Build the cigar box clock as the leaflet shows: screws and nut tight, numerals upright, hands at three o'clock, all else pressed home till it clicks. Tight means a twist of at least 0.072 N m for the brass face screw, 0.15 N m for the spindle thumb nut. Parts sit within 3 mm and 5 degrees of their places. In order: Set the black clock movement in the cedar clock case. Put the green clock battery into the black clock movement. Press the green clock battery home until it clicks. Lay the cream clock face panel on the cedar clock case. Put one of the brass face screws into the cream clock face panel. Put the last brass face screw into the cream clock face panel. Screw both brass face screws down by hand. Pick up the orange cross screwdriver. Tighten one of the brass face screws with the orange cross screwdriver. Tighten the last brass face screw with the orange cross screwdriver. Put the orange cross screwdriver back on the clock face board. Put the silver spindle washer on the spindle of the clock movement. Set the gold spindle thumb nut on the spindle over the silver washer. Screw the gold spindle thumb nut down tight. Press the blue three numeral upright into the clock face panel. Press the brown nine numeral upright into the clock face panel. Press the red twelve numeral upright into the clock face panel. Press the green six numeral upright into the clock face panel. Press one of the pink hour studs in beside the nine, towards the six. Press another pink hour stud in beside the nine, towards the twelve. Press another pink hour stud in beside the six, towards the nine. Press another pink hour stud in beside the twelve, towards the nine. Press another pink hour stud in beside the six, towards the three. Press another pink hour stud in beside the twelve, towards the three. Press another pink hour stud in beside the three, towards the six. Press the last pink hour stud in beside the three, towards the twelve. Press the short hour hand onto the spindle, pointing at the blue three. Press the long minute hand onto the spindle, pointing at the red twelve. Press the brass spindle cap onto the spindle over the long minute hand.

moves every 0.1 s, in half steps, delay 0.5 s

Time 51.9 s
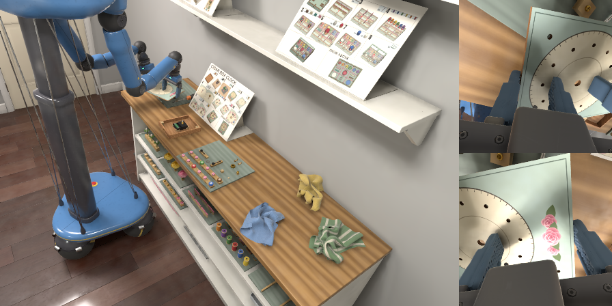C537 R439740693487599508586515451090e406696621 L408740711529594483582467453038e327693674

B500500499
B501500498
B501499495
B500498492
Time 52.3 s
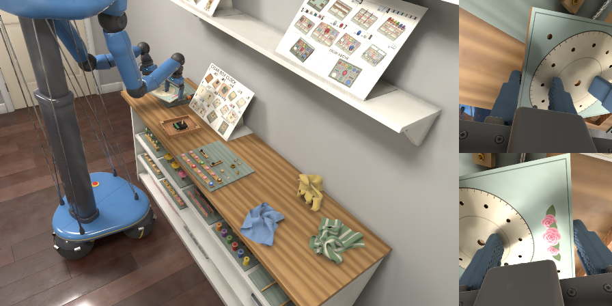C537 R442740690487599508584515448090e407696619 L412739708529594483581467451038e329693674

B500497490
B500497488
B500497486
B501497485
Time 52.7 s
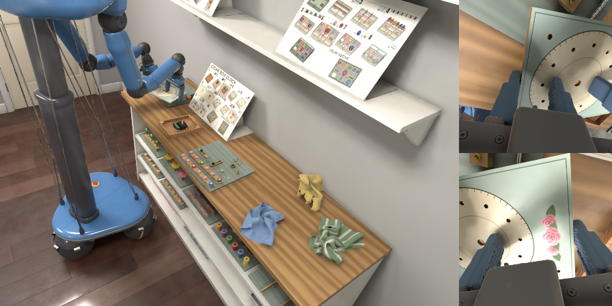C537 R442740689487599508584515448090e407696619 L413739708529594482580466450038e330693674

B501496484
B501496484
B500496484
B500496484
